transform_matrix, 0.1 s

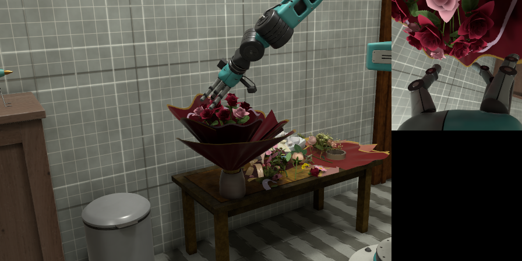R 356 605 405, 73 10 -68, -43 84 -33, 56, tips 0 -37 122, 19 83 111, 0 34 123, -19 83 111. Camera -714 1235 604, 86 -43 -25, -46 -89 -6
matrix: -0.536 -0.425 0.729 0.356 -0.528 0.843 0.104 0.605 -0.659 -0.329 -0.676 0.405; gripper: 0.056; thumb: 0.000 -0.037 0.122; index: 0.019 0.083 0.111; middle: 0.000 0.034 0.123; ring: -0.019 0.083 0.111

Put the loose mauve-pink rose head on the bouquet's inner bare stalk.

matrix: -0.536 -0.426 0.729 0.359 -0.528 0.843 0.103 0.606 -0.658 -0.330 -0.677 0.396; gripper: 0.057; thumb: 0.000 -0.036 0.122; index: 0.019 0.086 0.108; middle: 0.000 0.035 0.123; ring: -0.019 0.085 0.109
